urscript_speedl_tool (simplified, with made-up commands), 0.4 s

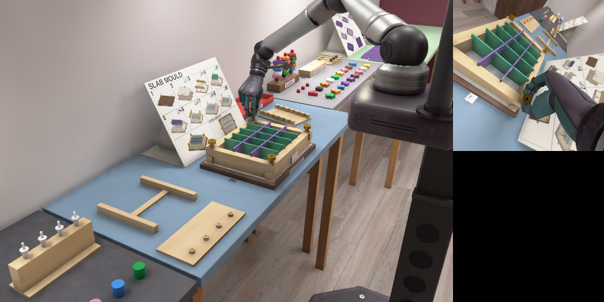R 104 574 1516, 0 100 1, -46 1 -89, 18, tips 15 30 124, 24 63 125, 6 63 125, -10 41 58, -21 40 52. Base. Camera 1524, 0 44 90, 100 -1 0

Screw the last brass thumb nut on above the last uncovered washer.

speedl(in_tool([-0.003, 0.002, -0.002, 0.00, 0.00, 2.05]), a=5)
rq_move(247)
set_thumb([0.000, 0.004, -0.002])
set_index([0.001, -0.004, -0.002])
set_middle([0.000, -0.001, -0.001])
set_ring([-0.002, 0.002, -0.001])
set_little([-0.001, 0.003, -0.004])
set_base([0.000, 0.000, 0.000])
